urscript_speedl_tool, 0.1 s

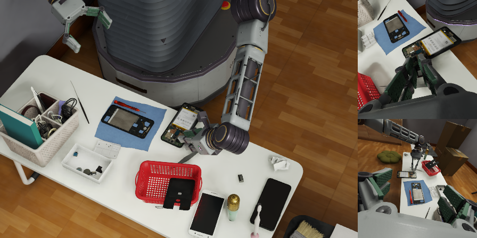R -294 1295 1216, 65 47 -60, -70 6 -72, 112. L -22 1525 997, -52 72 46, 67 0 74, 15. Camera 1558, -3 82 58, 100 3 0

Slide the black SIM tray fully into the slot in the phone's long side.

speedl(in_tool([0.000, 0.000, 0.000, 0.00, 0.00, 0.00]), a=5) # right
rq_move(0) # right
speedl(in_tool([0.004, -0.002, 0.001, 0.00, 0.00, 0.00]), a=5) # left
rq_move(227) # left
